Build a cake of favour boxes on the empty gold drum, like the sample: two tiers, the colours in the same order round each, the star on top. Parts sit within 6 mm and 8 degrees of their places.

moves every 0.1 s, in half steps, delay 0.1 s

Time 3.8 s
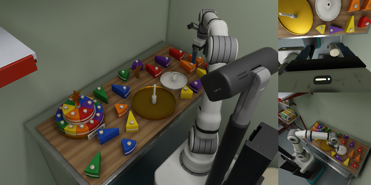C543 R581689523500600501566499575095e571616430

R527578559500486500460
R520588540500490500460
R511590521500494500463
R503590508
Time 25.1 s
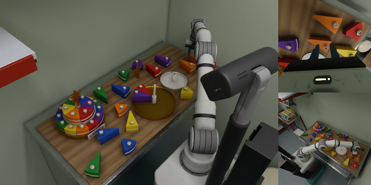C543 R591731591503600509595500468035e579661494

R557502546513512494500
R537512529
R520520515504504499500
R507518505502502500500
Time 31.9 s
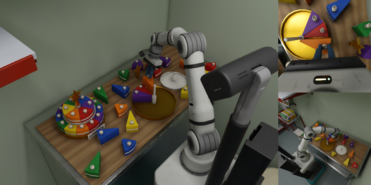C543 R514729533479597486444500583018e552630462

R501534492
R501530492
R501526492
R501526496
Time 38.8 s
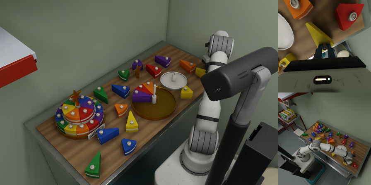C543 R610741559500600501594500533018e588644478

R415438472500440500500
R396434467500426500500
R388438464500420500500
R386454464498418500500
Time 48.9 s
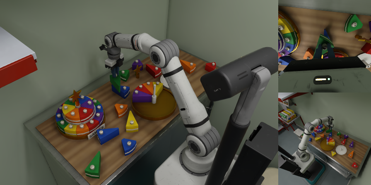C543 R469721528499600501558500582018e527638459

R595500529500538498500
R595500527500538500500
R597498524500538500500
R596498520500536500500
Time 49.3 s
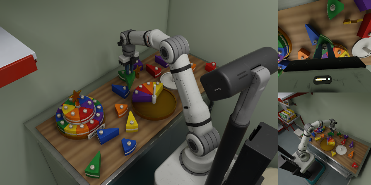C543 R489721535500600501578500563018e537633460

R597500514500536500500
R598500506500538500500
R599498498500538498500
R597498488500538498500
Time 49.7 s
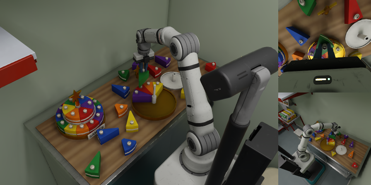C543 R509721538499600501592500539018e546630459

R594498476500538500500
R592498466500538500500
R585498457500536498500
R574500455500534498500
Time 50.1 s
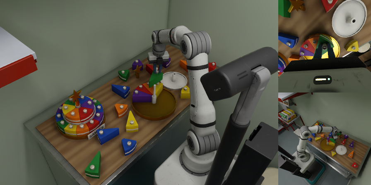C543 R529721534499600501599501513018e555624452

R551500464500524500500
R529502478500514500500
R511512490
R504522497
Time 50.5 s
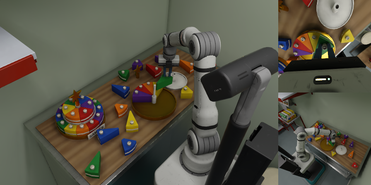C543 R541721526500600501600501494018e560621445

R500518500
R500510500
hold
hold
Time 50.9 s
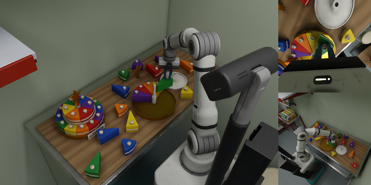C543 R541725526500600501600500494018e560621446

hold
R502508498
R504516497498500500500
R501526496
R499534496
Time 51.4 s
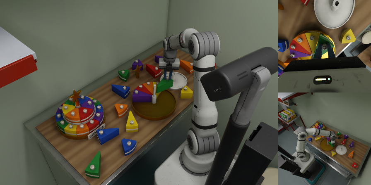C543 R542727526500600501600500494018e560622447

R495536495
R493534495
R493530495
R493526497
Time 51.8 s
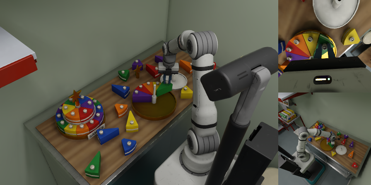C543 R541734525500600500600500494018e559623450

R496524499
R500526498
R500518500
R500508500500500500508
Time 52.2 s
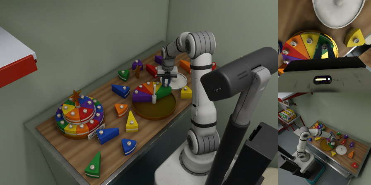C543 R540740524500600500600500494018e558624453

hold
hold
R500500500
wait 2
R500490500
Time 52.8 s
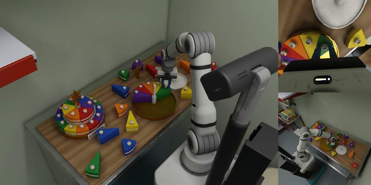C543 R540741524500600500600500494026e558625454

R496480501
R482464501500502500500
R464458499500506500509
R435468499500508500500
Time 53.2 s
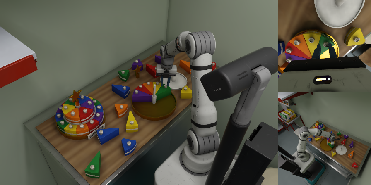C543 R537736524500600500600500493026e558624452

R411484499500510500500
R393496499500512500500
R385500499500512500500
R383500499500512500500
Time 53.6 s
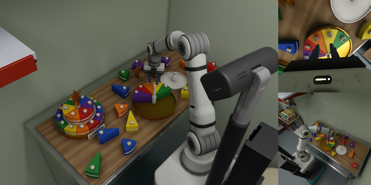C543 R518732524500600500599500485035e551625451

R383500501500514502500
R385500501500514502500
R389500500500512502500
R401500498500510500500
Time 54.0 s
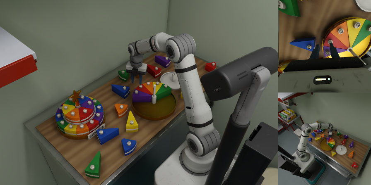C543 R494732524500600500597500476035e540629455

R419502500500510500500
R449508499500506502500
R476514499
R492512499
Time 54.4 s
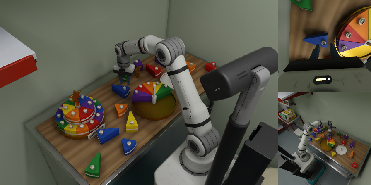C543 R479734524500600500596500471035e531634458

R498506500
R500502500
hold
hold
R500514502
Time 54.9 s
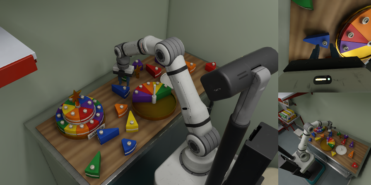C543 R479735524500600500596501471035e531635458

R500526502
R500536500
R500536500500502500494
R500526498
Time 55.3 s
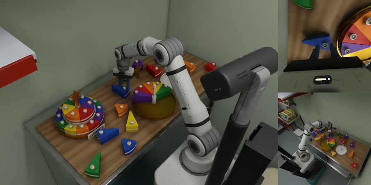C543 R479740524500600500596501471035e529637460

R500516500
hold
hold
R500500500500500500486
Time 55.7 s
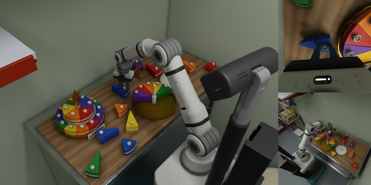C543 R479744524500600500595500470029e528638461

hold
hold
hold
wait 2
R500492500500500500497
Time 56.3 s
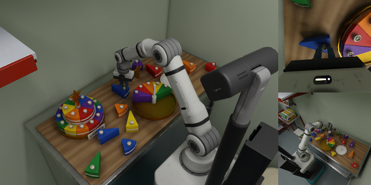C543 R479744524500600500595500470018e528638461

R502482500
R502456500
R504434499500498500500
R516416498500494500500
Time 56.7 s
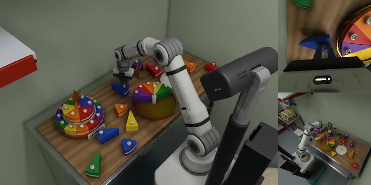C543 R479738524500600500595500470018e529637460

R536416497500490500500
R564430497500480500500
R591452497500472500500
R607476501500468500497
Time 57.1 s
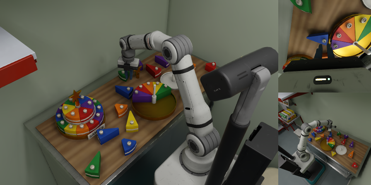C543 R488722523499600501598501480015e537630454

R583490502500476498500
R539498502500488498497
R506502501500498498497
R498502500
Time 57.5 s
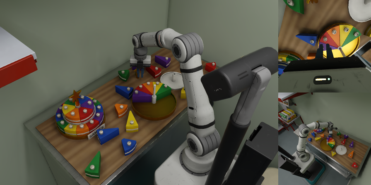C543 R502720524500600501600501494007e545625450

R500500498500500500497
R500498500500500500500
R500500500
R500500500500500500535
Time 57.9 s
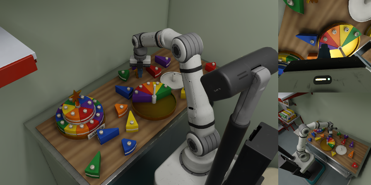C543 R502720524500600501600500494000e545625450

R496500499
R488500498
R467506497500502500500
R449516495500504500500
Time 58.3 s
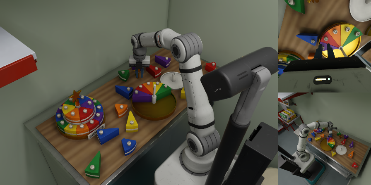C543 R500720523500600501600500494020e545625450

R437536495500506500500
R435554495500506500500
R449560495
R469554496500502500500
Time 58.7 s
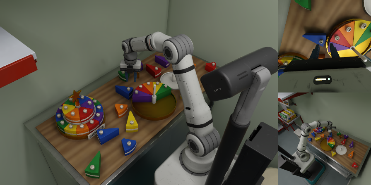C543 R487729522500600501600500490035e538629454

R488534498
R496516499
hold
hold
